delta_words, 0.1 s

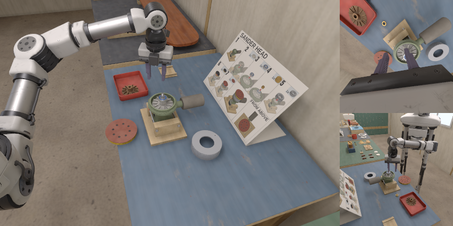R -37 500 661, -1 100 1, 99 1 -15, 43. Base. Camera 1512, 2 73 69, 100 -3 0

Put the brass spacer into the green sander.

R left 23 down 9 away 46 tipaway 0 close 7 B500500500
